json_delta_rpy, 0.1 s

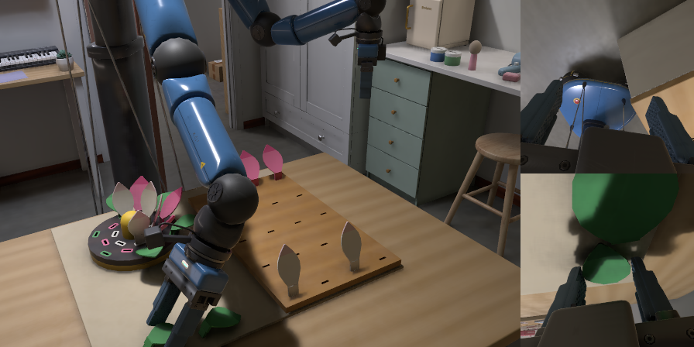R 289 -791 30, -41 -42 -81, 72 -69 0, 52. L 571 22 160, 0 0 -100, 0 -100 0, 94. Base. Camera 552 -1325 581, -18 87 -45, 98 19 -3

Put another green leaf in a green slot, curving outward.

{"right": {"grip": 0.39}}
